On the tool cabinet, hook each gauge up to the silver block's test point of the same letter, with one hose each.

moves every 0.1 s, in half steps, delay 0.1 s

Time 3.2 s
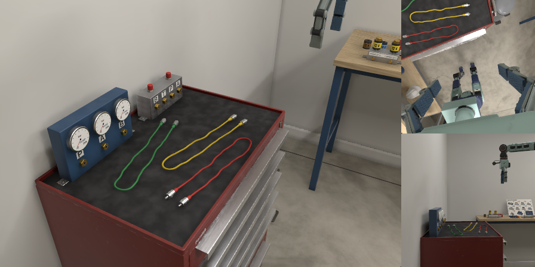C534 R579572458500600501556499583138e630512387

hold
B504499501
B515497505
B530495509
B544493513
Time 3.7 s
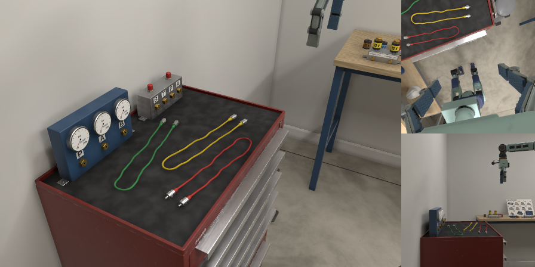C534 R575572460499600501556499583138e628512389

B553492515
B558492517
B557492517
B551492515
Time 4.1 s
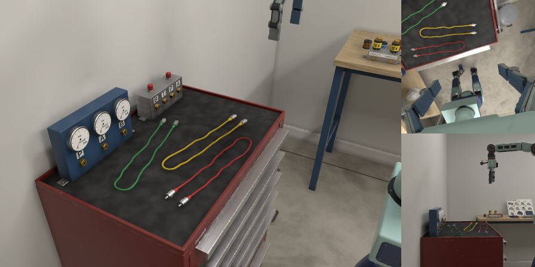C534 R553572473500600501552499586138e611512402

B542493512
B530495509
B514498504
hold
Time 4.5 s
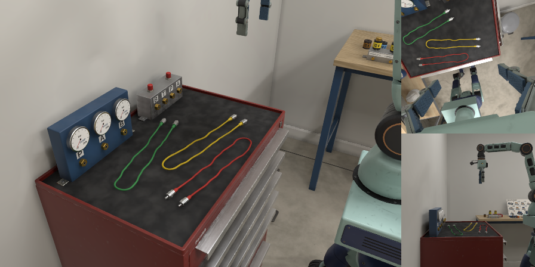C534 R537572481500600501549499587138e594512415

hold
hold
hold
hold
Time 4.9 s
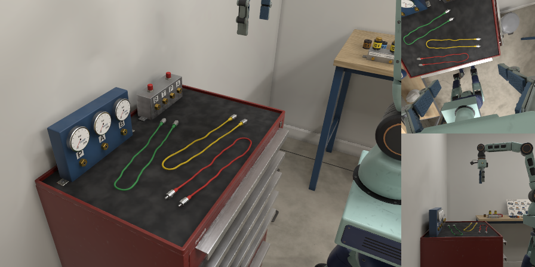C534 R538572480500600501549499587138e595512414

hold
R486514504501510502460
R469530507502520503460
R454548510502526503460
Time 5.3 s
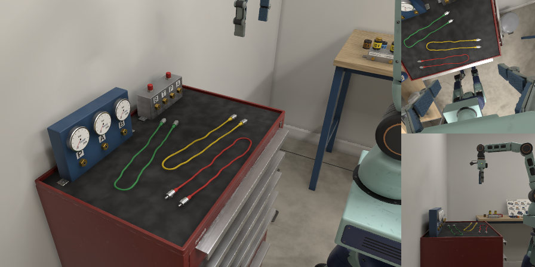C534 R536574481499600501553499585135e595512414

R445558513503532505460
R440562517505536504460
R440562517505536504460
R439564515506534506460
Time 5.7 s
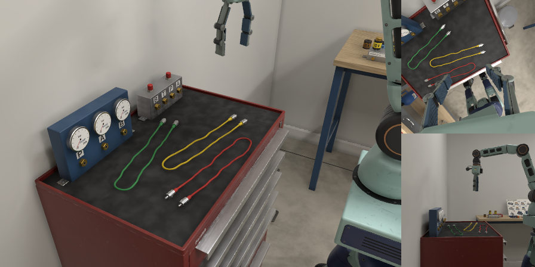C534 R524586484497600504572499569083e588514418

R438564518506536506460
R437564516508536505471
R440562517508534505500
R439564515508536505500
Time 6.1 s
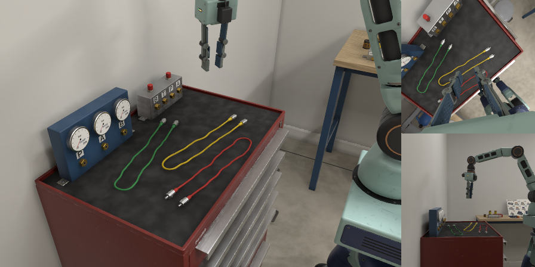C534 R510600488496599510588499548032e578518421

R438564518507536503500
R438564518507536503500
R437564516508536502500
R441562515508534502500
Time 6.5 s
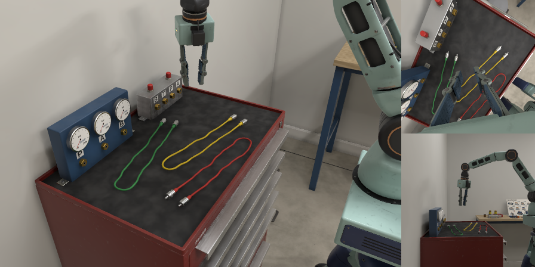C534 R497615491498599515598499522032e565525424

R439566515508534502500
R440566517508536502500
R441564515508536502500
R443566514508536502500
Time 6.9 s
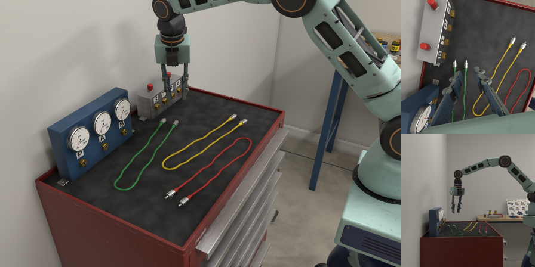C534 R482630495503598521600499492032e546541427

R447566514507534500500
R455556511507528500500
R466542510506522501500
R482520504503512501500
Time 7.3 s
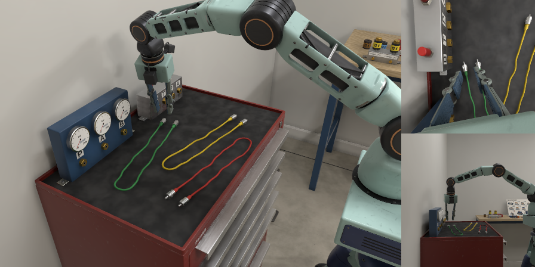C534 R472642498508597524595500470032e536556429

hold
hold
hold
hold
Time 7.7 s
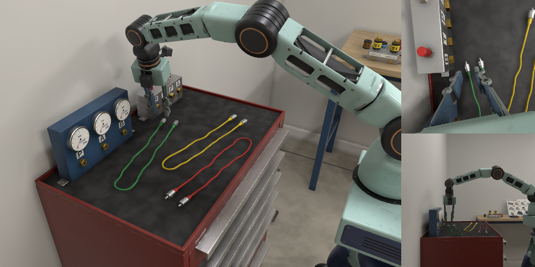C534 R472643498509597525595500468032e535558430

hold
R499512503503500501496
R499526506506500499500
R500538507508500497500
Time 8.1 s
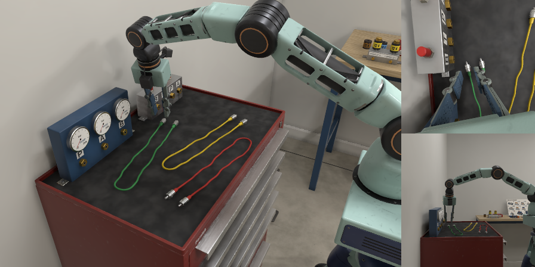C534 R471645499508596526595500468028e535558430

R500542507508500497500
R500534504506502499500
R498526501
R500514500502500499500
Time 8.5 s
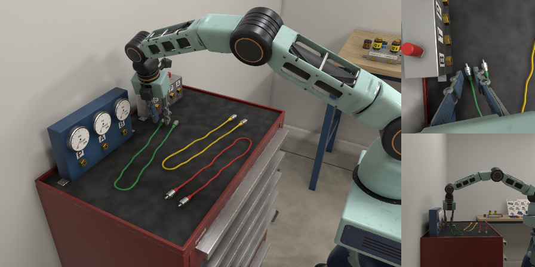C534 R471653500510595531595500468028e532562428

hold
hold
R500500500500500500472
hold
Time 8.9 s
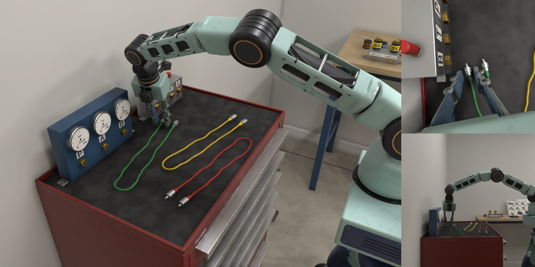C534 R471654500510595531595500468028e531563428

hold
hold
hold
hold
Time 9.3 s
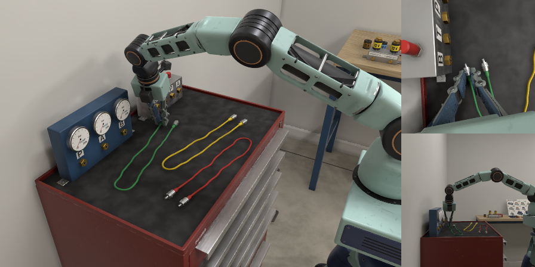C534 R471654500511594531595500468014e531563428

hold
hold
R505484497500490500500
R512468493500480500500
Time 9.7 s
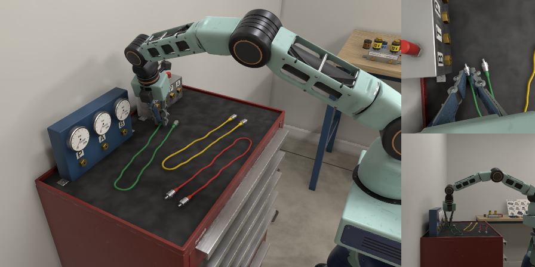C534 R472653500510594531596500470013e532561427

R514458489498472501500
R513460487500468500500
R508462483500466500500
R504464476499464498500
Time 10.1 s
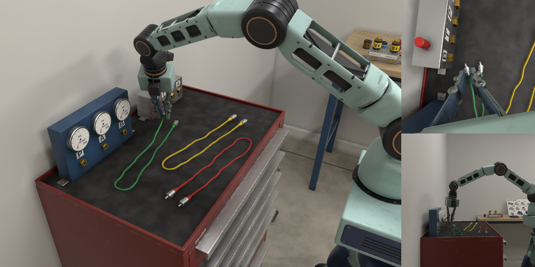C534 R474645497503594533599500490013e537551425

R498472471499464498500
R492480465500464500500
R487488461500464500500
R486494459500464500500
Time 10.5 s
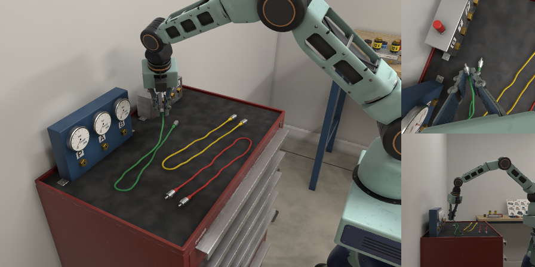C534 R473640491494594532598500517013e543542422

R485500460497466499500
R483500461497466499500
R483502461498464501500
R482502460498464501500
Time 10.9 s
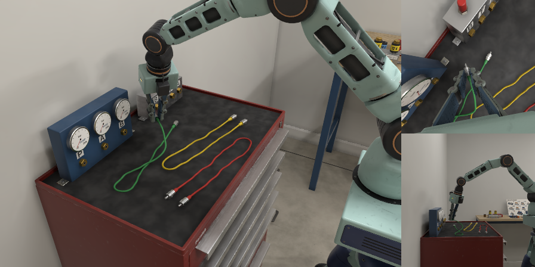C534 R470639482486595529591500542013e547537420

R482502460500464500500
R481504462500464500500
R481506462498464501500
R481506462498466501500
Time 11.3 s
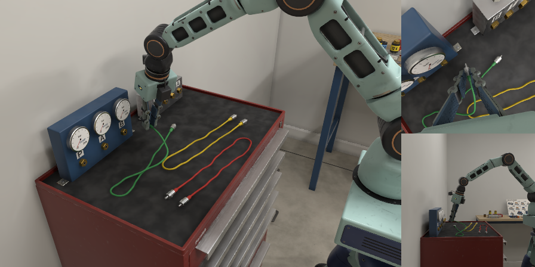C534 R465640473479595525575500566013e550535420

R481510462500466500500
R479514466500466500500
R479520473498470501500
R482524483498476501500
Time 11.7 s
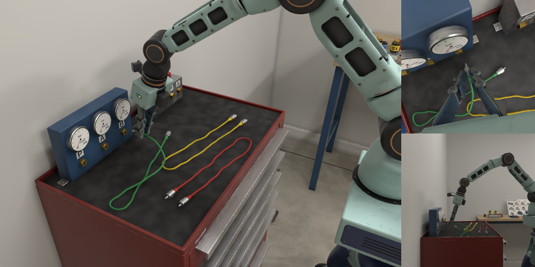C534 R460643465473595518554500584013e551535423

R490516492500486500500
R496506498
hold
hold
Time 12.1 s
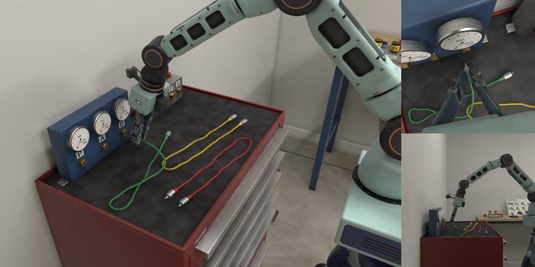C534 R459646464472595516549500587013e550536425

R497500507
R494498513
R491500515
R488500515
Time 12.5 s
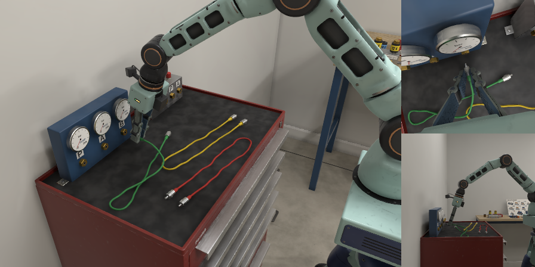C534 R458645466472595516549500587013e549538426

R485500514500502500500
R483500515
R483500515
R483500511
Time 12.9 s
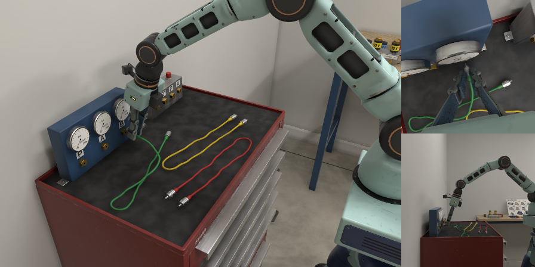C534 R455645469472595516550500587013e547540427

R484498508501500502500
R484498508502500503500
R481498512503500505500
R478496514503500508500
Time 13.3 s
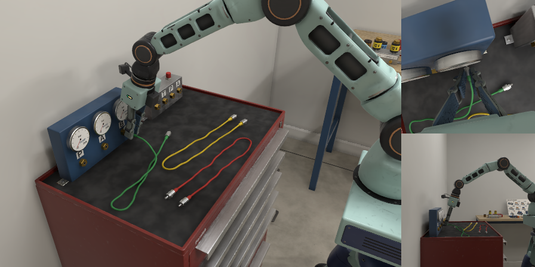C534 R453645470472595516550500587013e545543428

R473496514504500510500
R470494516
R472494515505500508500
R470494516
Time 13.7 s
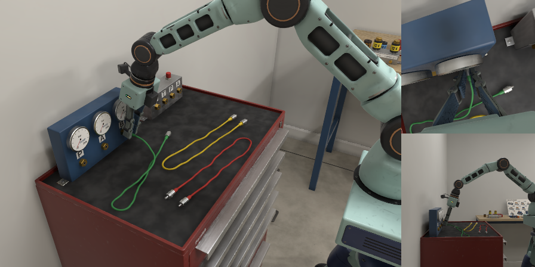C534 R452646471472594516550500586013e545543429

hold
hold
hold
R480496513504500507500
R488496507503500505500
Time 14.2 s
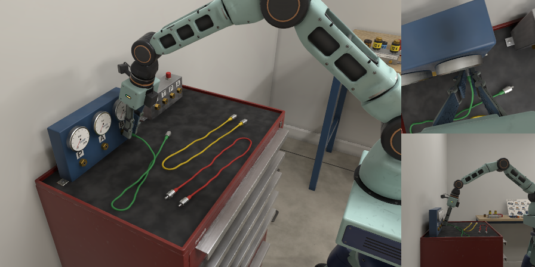C534 R452645471471594516550500586013e544544429

R497498502501500502500
R502498499
R503498498500500500500
hold
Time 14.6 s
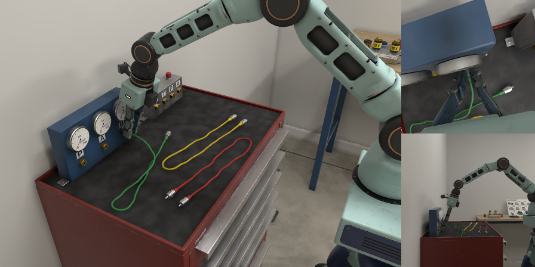C534 R452645471471594516550500586013e545542429

hold
R502498499500500500519
R502496499
R507480496499508498500
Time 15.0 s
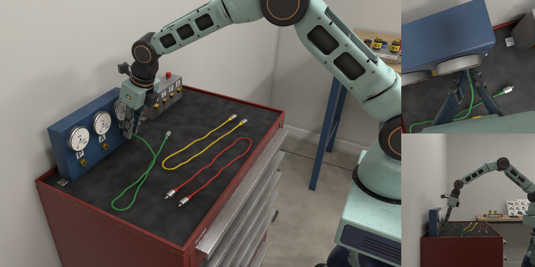C534 R452645471471594516550500586023e545542428

R514464496499520498500
R523452500499530498500
R536450506499536498500
R548464517501540497500
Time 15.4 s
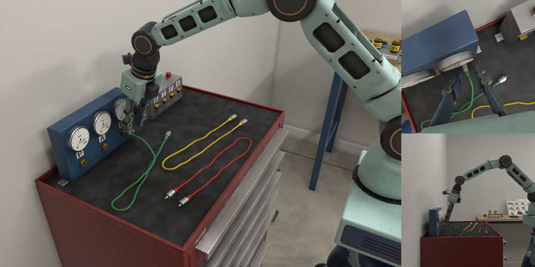C534 R457636471476595521566501575032e548537423

R558482525501540497500
R560494531499538498500
R561498533499538498500
R561500530499538498500
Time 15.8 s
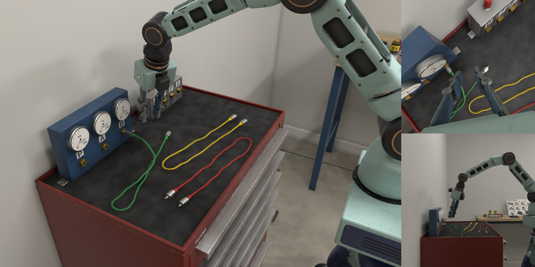C534 R470633477483595526585501552032e552533420

R561500530499540498500
R562500532499540498500
R560500531499538498500
R561500530499538498500
